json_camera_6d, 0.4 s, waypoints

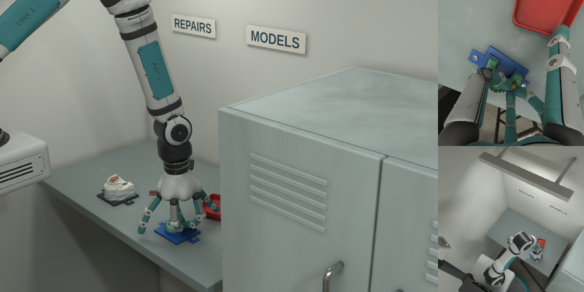R -86 192 1315, 7 92 38, 40 32 -86, 6, tips 0 -10 133, 100 -32 140, 7 10 133, -7 9 133, -95 -31 142. Base. Camera 695, -2 -93 -37
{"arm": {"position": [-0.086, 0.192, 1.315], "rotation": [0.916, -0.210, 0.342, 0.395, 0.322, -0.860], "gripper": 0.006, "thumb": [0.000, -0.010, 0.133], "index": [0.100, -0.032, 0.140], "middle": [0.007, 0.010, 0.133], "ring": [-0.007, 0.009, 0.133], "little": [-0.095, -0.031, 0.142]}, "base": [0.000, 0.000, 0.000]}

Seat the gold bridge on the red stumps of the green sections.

{"arm": {"position": [-0.086, 0.193, 1.315], "rotation": [0.916, -0.210, 0.342, 0.395, 0.322, -0.860], "gripper": 0.008, "thumb": [0.000, -0.011, 0.133], "index": [0.101, -0.032, 0.140], "middle": [0.007, 0.011, 0.133], "ring": [-0.008, 0.010, 0.133], "little": [-0.095, -0.031, 0.142]}, "base": [0.000, 0.000, 0.000]}
